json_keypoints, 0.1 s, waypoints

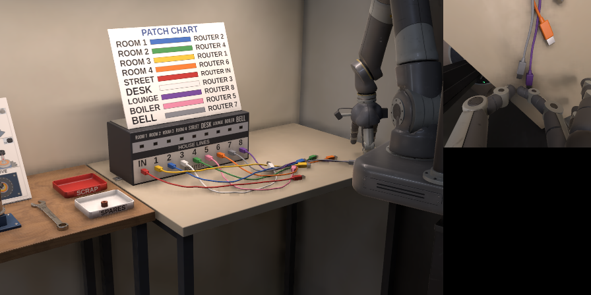R 318 -296 40, -6 -5 -100, 52 -85 1, 1, tips 0 -15 175, 30 122 159, 0 9 176, -30 122 159. Base. Camera -402 1373 604, 59 -75 -29, -78 -62 0
{"arm": {"points": [325.9, -290.5, 159.8, 312.8, -286.9, 40.1, 324.0, -305.0, 40.3], "thumb": [0.0, -15.2, 174.6], "index": [30.3, 121.9, 159.0], "middle": [0.0, 9.4, 176.4], "ring": [-30.3, 122.3, 158.8]}, "base": [0.0, 0.0, 0.000]}

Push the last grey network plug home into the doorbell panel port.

{"arm": {"points": [323.2, -291.1, 147.0, 308.2, -284.8, 27.3, 322.9, -308.6, 27.5], "thumb": [0.0, -16.6, 175.8], "index": [30.3, 124.4, 156.7], "middle": [0.0, 14.4, 178.1], "ring": [-30.3, 124.7, 156.4]}, "base": [-0.4, 0.0, -0.001]}
